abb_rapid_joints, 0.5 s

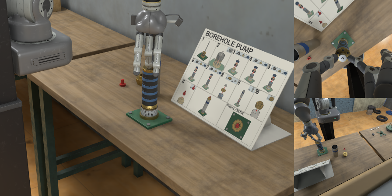R joints -29 23 -64 133 19 48 63, 391 -181 221, 0 0 -100, -69 -72 0, 29, tips 0 -27 175, 30 114 165, 0 25 178, -30 113 166. Torso joints 795. Base. Camera -523 -1358 806, 55 71 -44, 80 -60 2
MoveAbsJ [-28.8,22.7,-63.8,132.7,19.1,48.3,63.0], vmax, fine, tool0;
g_MoveTo 28.6;
Set_thumb [0.0,-27.0,175.5];
Set_index [30.3,113.6,165.5];
Set_middle [0.0,24.9,177.8];
Set_ring [-30.3,112.9,165.6];
Set_torso [794.6];
Set_base [0.0,0.0,0.0];

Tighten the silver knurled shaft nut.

MoveAbsJ [-14.7,16.1,-47.0,132.5,7.6,44.3,13.5], vmax, fine, tool0;
g_MoveTo 29.8;
Set_thumb [0.0,-28.0,175.5];
Set_index [30.3,123.4,157.3];
Set_middle [0.0,25.1,177.8];
Set_ring [-30.3,124.1,157.1];
Set_base [-0.2,0.0,0.0];
